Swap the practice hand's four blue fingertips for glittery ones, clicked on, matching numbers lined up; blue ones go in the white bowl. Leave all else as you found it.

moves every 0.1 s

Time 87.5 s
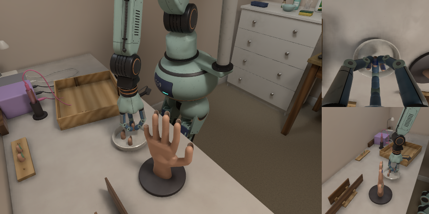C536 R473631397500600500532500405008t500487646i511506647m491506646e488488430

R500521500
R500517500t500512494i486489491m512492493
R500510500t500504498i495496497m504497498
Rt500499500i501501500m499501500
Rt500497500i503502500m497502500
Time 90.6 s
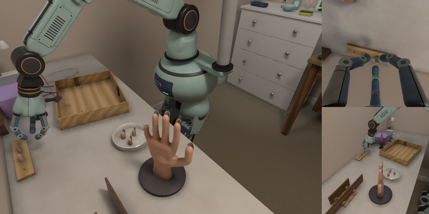C536 R388621377478596482536491407026t500479647i518511647m482511647e459509434

R453504488506500495500
R463504490505500496500
R475502493503500498500
R488500497
R496500499500500500500
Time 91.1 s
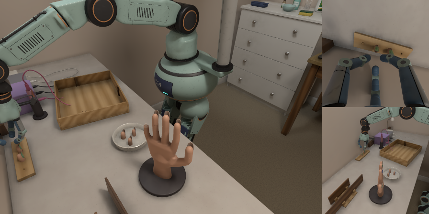C536 R374622374484598489536495407026t500479647i518511647m482511647e450533431

hold
R500500499
hold
hold
hold
R502509501
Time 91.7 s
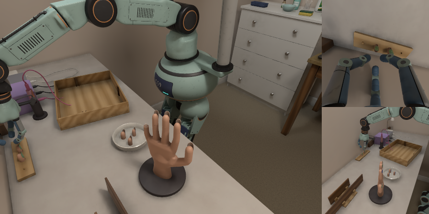C536 R374622374484598489536495407026t500479647i518511647m482511647e450534431

R504518501
R503522501
R501520500t500505500i496497500m504497500
R500518500
R500515500t500505500i496497500m505497500
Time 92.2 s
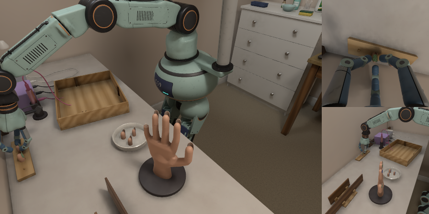C536 R375632374485598489536495407020t500482647i516509647m484509647e449538430

R500509500t500505500i495497500m505497500
Rt500500501i495498500m505497500
Rt500499500i499500500m505497500
Rm505497499
Rt500506498i494496497m505497497
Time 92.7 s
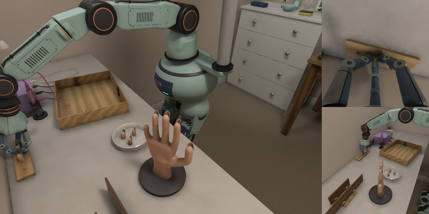C536 R375634374484598489536495407013t500483647i513508647m490505647e449540430

Rt500514494i484490491m513493491
Rt500518491i479488487m517490488
hold
R500499500t500518490i479486485m518489487
R500492500t500520489i477484483m520487485
